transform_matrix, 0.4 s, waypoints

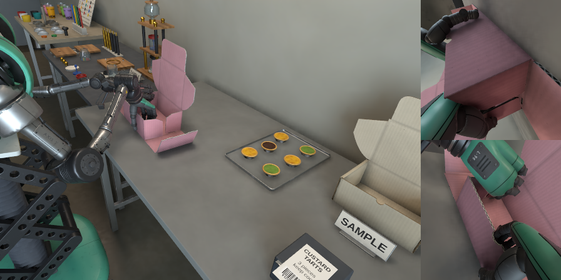R 464 -11 22, -14 -9 -99, 82 54 -16, 45, tips 15 19 124, 21 79 124, 4 78 125, -13 74 122, -27 76 110. L 573 124 68, 93 13 -34, -14 99 -1, 0, tips 12 -40 124, 21 -52 125, 4 -53 126, -12 -44 120, -28 -49 110. Base. Camera 118 -959 594, 50 68 -54, 82 -56 5
right matrix: -0.551 0.824 -0.135 0.464 0.835 0.544 -0.086 -0.011 0.003 -0.160 -0.987 0.022; gripper: 0.045; thumb: 0.015 0.019 0.124; index: 0.021 0.079 0.124; middle: 0.004 0.078 0.125; ring: -0.013 0.074 0.122; little: -0.027 0.076 0.110
left matrix: -0.336 -0.138 0.932 0.573 -0.053 0.990 0.128 0.124 -0.940 -0.006 -0.340 0.068; gripper: 0.000; thumb: 0.012 -0.040 0.124; index: 0.021 -0.052 0.125; middle: 0.004 -0.053 0.126; ring: -0.012 -0.044 0.120; little: -0.028 -0.049 0.110
base: 0.000 0.000 0.000

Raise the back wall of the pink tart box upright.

right matrix: -0.553 0.814 -0.177 0.463 0.833 0.541 -0.115 -0.013 0.002 -0.211 -0.977 0.006; gripper: 0.042; thumb: 0.015 0.021 0.124; index: 0.021 0.078 0.125; middle: 0.004 0.077 0.126
left matrix: -0.325 -0.160 0.932 0.575 -0.058 0.987 0.149 0.122 -0.944 -0.005 -0.330 0.055; thumb: 0.018 -0.067 0.111; index: 0.020 -0.039 0.119; middle: 0.005 -0.044 0.121; ring: -0.012 -0.045 0.120
